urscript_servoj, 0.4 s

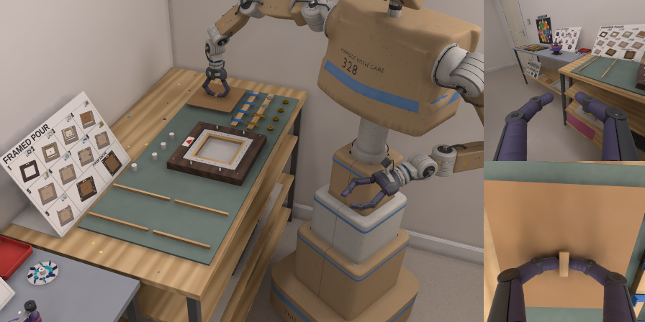R joints 54 85 -118 56 -30 27 -42, 123 -724 823, 0 0 -100, -50 87 0, 12, tips 0 -16 130, 0 13 131. L joints -34 27 -27 130 16 -14 95, 330 179 969, 91 -33 -27, -34 -94 0, 34, tips 0 25 146, 0 -25 146. Torso joints 590. Base. Camera 1266 808 1937, -51 -61 -61, -77 64 1
servoj([0.9417, 1.4755, -2.0513, 0.9719, -0.5221, 0.4717, -0.7310]) # right
rq_move(231) # right
set_thumb([0.000, -0.016, 0.130]) # right
set_index([0.000, 0.013, 0.131]) # right
servoj([-0.5925, 0.4668, -0.4743, 2.2674, 0.2794, -0.2506, 1.6578]) # left
rq_move(187) # left
set_thumb([0.000, 0.025, 0.146]) # left
set_index([0.000, -0.025, 0.146]) # left
set_torso([0.590])
set_base([0.000, 0.000, 0.0000])

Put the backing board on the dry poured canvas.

rq_move(255) # right
set_thumb([0.000, -0.002, 0.121]) # right
set_index([0.000, -0.008, 0.116]) # right
rq_move(186) # left
